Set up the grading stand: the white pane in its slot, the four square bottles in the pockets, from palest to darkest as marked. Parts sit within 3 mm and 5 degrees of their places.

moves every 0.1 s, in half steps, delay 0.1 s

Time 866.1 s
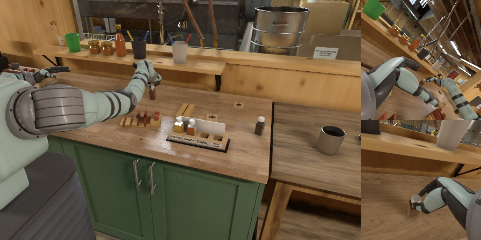C531 R462626546467585541578500563008t513525604i513555605m506536557e448595439 L366592507598495480480501402081t513510603i518411604m503411605e268616443

R498470490m500500498
R493460477
R487462459
R483466445t501511497i501490497m500501499e512550469
R484470438e526544465
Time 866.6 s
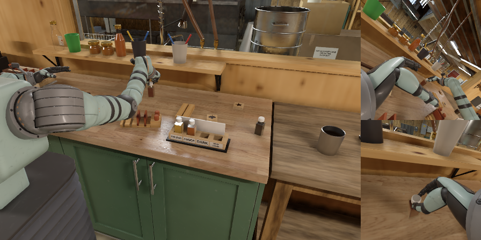C531 R460620541467585541578500563009t513524604i513555605m506537554e448601436 L366592507598495480480501402081t513510603i518411604m503411605e268616443

R482468436e522536469
R479460437e507530475
R480448440e499520486
R483432445e509502495
R498432442e517498495
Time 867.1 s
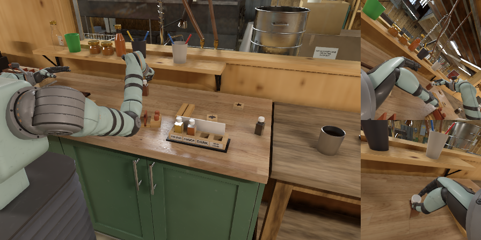C531 R454607523467585542578499563009t513524604i513555605m506537553e452612427 L366592507598495480480501402081t513510603i518411604m503411605e268616443

R522442432497502500500e513506490
R545460423497504500500
R563480422500506500500
R572494424500506500500
R575498424497506500500
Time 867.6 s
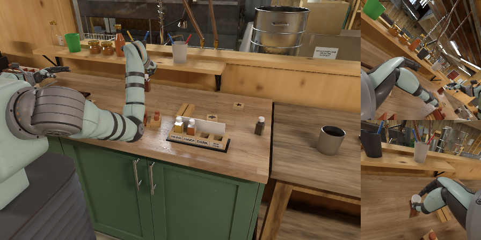C531 R462597507468585543580499560009t513524604i513555605m506537553e455616423 L366592507598495480480501402081t513510603i518411604m503411605e268616443

R576498423497508500500
R575496424500508500500
R575496424500508500500e534512458
R575498424497506500500
R575498424497506500500
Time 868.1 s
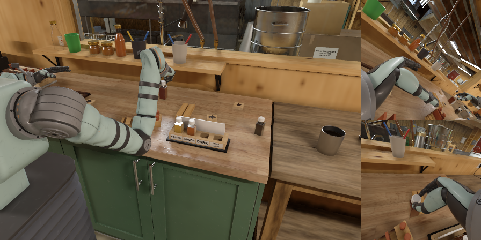C531 R482597486471585545584499555009t513524604i513555605m506537553e463621412 L366592507598495480480501402081t513510603i518411604m503411605e268616443

R575496424500508500500
R573496423500508500500
R572496424498506499500
R572498424498508499500
R572498424500508500500
